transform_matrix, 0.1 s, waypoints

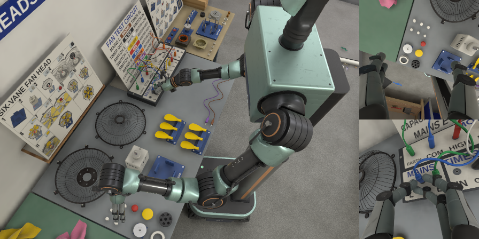R 484 -316 868, 70 -13 -71, -45 -85 -29, 0, tips 0 -12 143, 12 15 145, -12 -6 139. L 529 341 1080, 0 0 -100, 0 -100 0, 126, tips 0 75 145, 12 -74 147, -12 -74 147. Base. Camera 355 581 2070, -1 -51 -86, -100 -5 5
right matrix: 0.561 -0.449 0.695 0.484 -0.517 -0.846 -0.130 -0.316 0.647 -0.287 -0.707 0.868; gripper: 0.000; thumb: 0.000 -0.012 0.143; index: 0.012 0.015 0.145; middle: -0.012 -0.006 0.139
left matrix: 1.000 0.000 -0.002 0.529 0.000 -1.000 -0.001 0.341 -0.002 0.001 -1.000 1.080; gripper: 0.126; thumb: 0.000 0.075 0.145; index: 0.012 -0.074 0.147; middle: -0.012 -0.074 0.147
base: 0.000 0.000 0.000

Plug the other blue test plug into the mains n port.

right matrix: 0.610 -0.469 0.639 0.486 -0.498 -0.854 -0.152 -0.316 0.617 -0.225 -0.754 0.876; gripper: 0.003; thumb: 0.000 -0.013 0.144; index: 0.012 0.016 0.146; middle: -0.012 -0.002 0.141
left matrix: 1.000 0.000 -0.001 0.530 0.000 -1.000 0.000 0.341 -0.001 0.000 -1.000 1.079
base: 0.000 0.000 0.001
